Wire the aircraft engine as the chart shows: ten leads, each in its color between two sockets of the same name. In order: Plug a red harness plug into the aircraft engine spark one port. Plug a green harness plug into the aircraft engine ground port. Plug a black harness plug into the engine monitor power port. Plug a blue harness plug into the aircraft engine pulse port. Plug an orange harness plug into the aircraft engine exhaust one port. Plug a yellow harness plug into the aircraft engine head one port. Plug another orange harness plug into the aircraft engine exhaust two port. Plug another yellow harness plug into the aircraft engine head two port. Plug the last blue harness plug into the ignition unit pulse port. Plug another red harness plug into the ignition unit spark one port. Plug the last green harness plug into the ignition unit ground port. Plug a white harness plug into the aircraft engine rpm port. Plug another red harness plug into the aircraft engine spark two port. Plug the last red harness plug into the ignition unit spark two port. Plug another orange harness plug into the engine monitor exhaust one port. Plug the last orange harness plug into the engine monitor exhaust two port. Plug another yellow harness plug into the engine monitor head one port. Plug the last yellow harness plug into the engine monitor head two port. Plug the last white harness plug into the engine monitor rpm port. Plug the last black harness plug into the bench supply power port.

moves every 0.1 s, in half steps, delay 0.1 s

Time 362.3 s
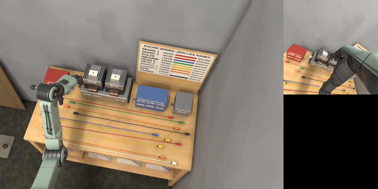C563 R427821415500600500543500590115t519487648i527625649m505626650r484626645e418833334

hold
B500500496
B500500487
B500500474
R504500500 B500500462
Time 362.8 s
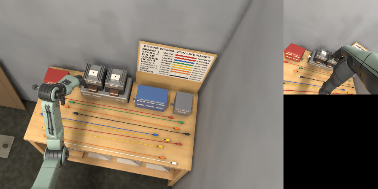C563 R433821414500600500547500588115t519487648i527625649m505626650r484626645e422833334

B500500453
R505500498 B500500447
B500500443
B500500443
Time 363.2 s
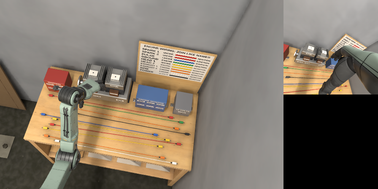C563 R462821408500600500560500580115t519487648i527625649m505626650r484626645e438833331

B500500447
B500500454
B500500463
R497498501 B500500474
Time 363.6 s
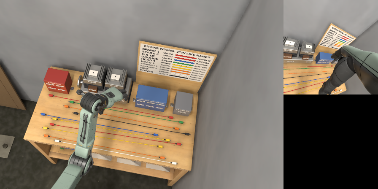C563 R487821398500600500571500570115t519487648i527625649m505626650r484626645e451833326

B500500487
R495500502 B504500497
B514500501
B526500501
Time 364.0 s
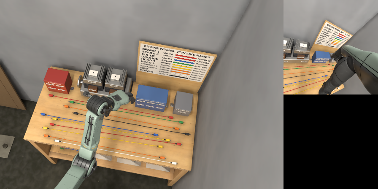C563 R491820398500600501573499569115t519487648i527625649m505626650r484626645e455833327

B537500501
B546500501
B551500501
B551500500
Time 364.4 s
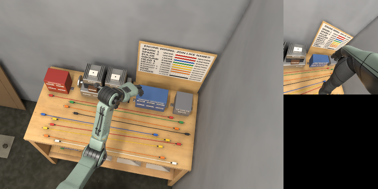C563 R506821412500600500573500569115t519487648i527625649m505626650r484626645e468833340

R498498499 B548500500
B541500501
B531500501
B519500500
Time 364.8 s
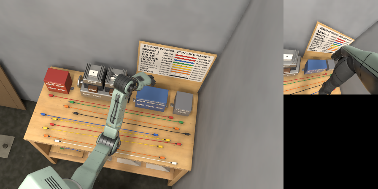C563 R519821425500600500572500569115t519487648i527625649m505626650r484626645e482833353

B507500501
B500500507
B499500518
B500500529
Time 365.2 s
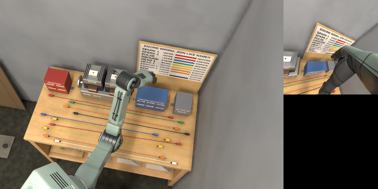C563 R515820427500600500571500571115t519487648i527625649m505626650r484626645e481833355

R499504506 B500500539
B500500547
B500500553
R495496496 B500500558
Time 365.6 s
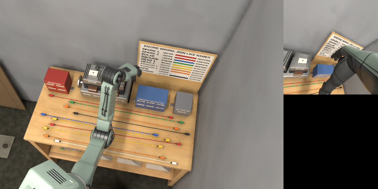C563 R492821437500600500560500580115t519487648i527625649m505626650r484626645e468833360

B500500561
B500500561
B500500558
B500500555
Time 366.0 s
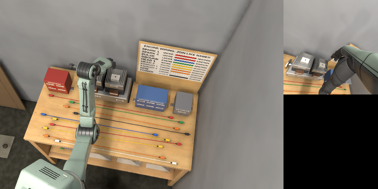C563 R459821443500600500544500590115t519487648i527625649m505626650r484626645e449833363

B500500549
B500500542
B500500532
R504500502 B500500522
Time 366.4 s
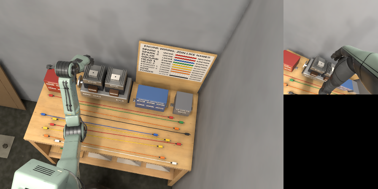C563 R435821444500600500532500595115t519487648i527625649m505626650r484626645e436833364

B500500511
R504500500
hold
hold
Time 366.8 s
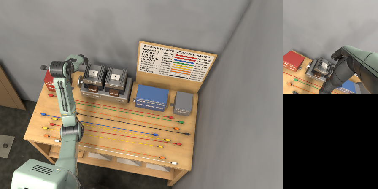C563 R432821444500600500530500595115t519487648i527625649m505626650r484626645e435833363

hold
hold
hold
R500508500e500508500
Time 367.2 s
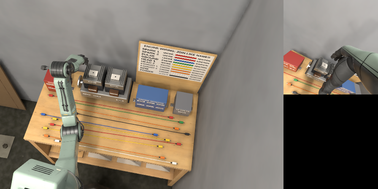C563 R432821444500600500530500595115t519487648i527625649m505626650r484626645e435833363

R500522500e500522500
R500534500e500534500
R500544500e501542498
R500550500e500548496
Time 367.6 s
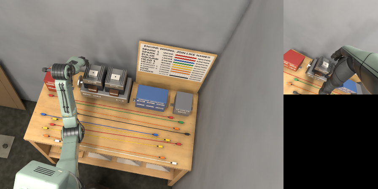C563 R432828444500600500530500595115t519487648i527625649m505626650r484626645e435840363

R500548500e502546496
R501542498e501542498
R501538498e500540500
R500538500e499540502
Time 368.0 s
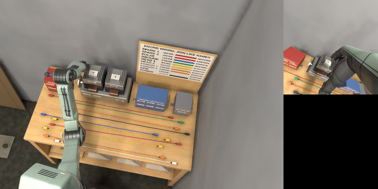C563 R432838444500600500530500595115t519487648i527625649m505626650r484626645e435850363

R500542500e500542500
R500542500e500542500
R500540500e500540500
R500538500e500538500
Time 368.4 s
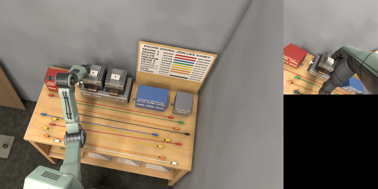C563 R432848444500600500530500595115t519487648i527625649m505626650r484626645e435859363

R500538500e500538500
R500534500e499536502
R500522500e499528506
hold
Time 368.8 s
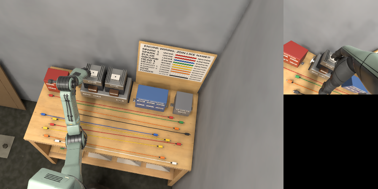C563 R432855444500600500530500595115t519487648i527625649m505626650r484626645e435866363

hold
hold
hold
hold
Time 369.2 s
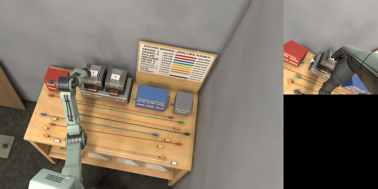C563 R432855444500600500530500595115t519487648i527625649m505626650r484626645e435866363

hold
Ri499500500m500492500r500498500
Ri496500500m500469494r500477500
Ri494500499m501441472r501439484
Ri494500499m502441447r502429448
Rm502466455r502455439
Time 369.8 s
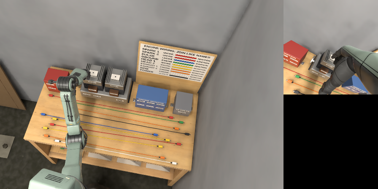C563 R432855444500600500530500595093t519487648i522624649m506574630r484576636e435867363

Rr502487457
Rm501497492r501499488
Rm501499494r500500495
hold
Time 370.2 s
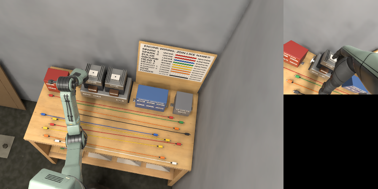C563 R432855444500600500530500595083t520487647i520625648m508552593r487548583e435867363

hold
hold
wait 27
R519508486506498496500t500503501i500490502
R539518471512498492500t500507501i500487502
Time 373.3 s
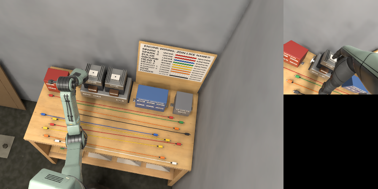C563 R433855444500600501530499595082t520487648i520624648m508552590r486548579e436868362

R558528457516496487500t500509501i500486501
R572534450520496485500t500510500i500489500
R585542445521494483500t500510500i500490500
R594546445521494481500t500510500i500490500
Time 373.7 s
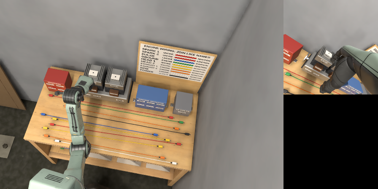C563 R447861435510598515526483595061t520499649i520606650m508552590r486548579e443884347

R601546448520494480500t500510500i500489500
R601546452515494480500t500511500i500489500
R603548458513496480500t500511500i500489500
R604550462511496481500t500510500i500490500
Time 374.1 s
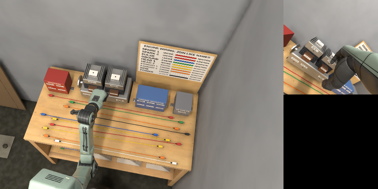C563 R470871424523593530517466592041t520512649i520592650m508552590r486548579e451897324

R606550465508496482500t500510500i501490500
R607548470508496482500t500510500i501490500
R607548474503496482500t500510500i500495500
R607548479502496481500t500510500i500495500
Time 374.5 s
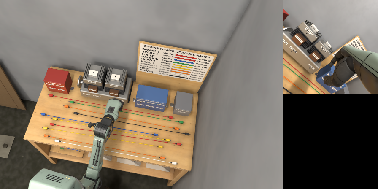C563 R495882417535587536508459591022t520525649i521579650m508552590r486548579e456902308

R609548484499496482500t500500499i500498500
R610548489499496482500t501508498i502488497m500500498r500500499
R610546493496496483500t500501500i500499500m499500500r501500500
R610546498492496483500t500503501
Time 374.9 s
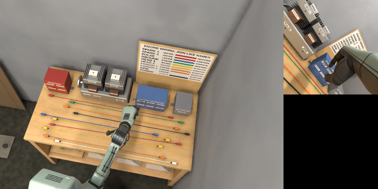C563 R520892414544582537499459591010t520533648i522571649m508552589r486548579e460902304

R611544506489496484500t499502501m500500501r500500501
R610546513488496486500t500504499i500497499
R609544519485496485500t500502500i500501500
R609542525482494486500t500501500
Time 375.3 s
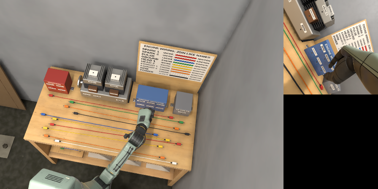C563 R545903416552579532492467594008t520536648i521573649m508552590r486548580e471898311

R604538532481494489500
R598536536478496490500
R583542536480496491500
R565548530483496493500
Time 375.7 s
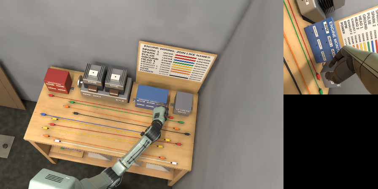C563 R568912422557579522486483598009t520536649i521575650m508552590r486548580e486889323

R540546519489496495500
R515538511495498496500
R500522504
R497506503500500500500
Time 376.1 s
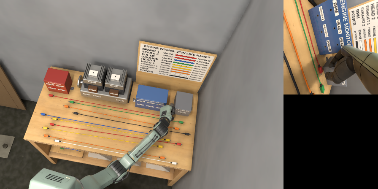C563 R576922426560578518484490598009t520536649i521575650m508552590r486548580e490885326

hold
hold
hold
hold
R497500501
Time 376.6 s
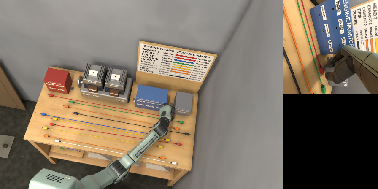C563 R576922426559579518484490598009t520536649i521575650m508552590r486548580e490885327

hold
R499500502
hold
hold
R502496490490494498500
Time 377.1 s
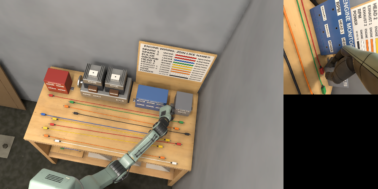C563 R576922426559579518484490598009t520536649i521575650m508552590r486548580e490885327

R503494482482488497500
R504492480482486497500
R503494482485488495500
R502496490490494498500
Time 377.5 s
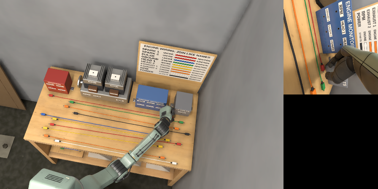C563 R577920422560579514475502597009t520536649i521576650m508552590r486548580e492883327

hold
hold
hold
R499508508510504502500
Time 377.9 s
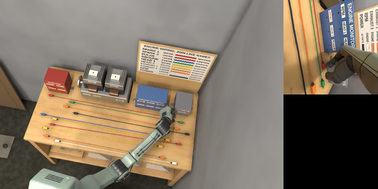C563 R577920421560579512474505596009t520536649i521576650m508552590r486548580e492883328

R497520516518506503500
R497532516518506503500
R498534514516504503500
R499530508510502502500
